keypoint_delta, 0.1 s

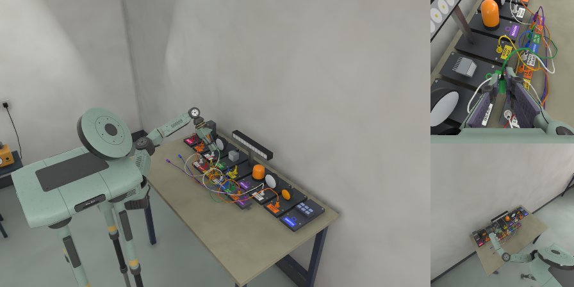R -26 1135 1700, 49 80 -35, -58 0 -81, 12. Base. Camera 1301, -1 55 84, 100 1 0

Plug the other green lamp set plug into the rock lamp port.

R516521509518486500536486517
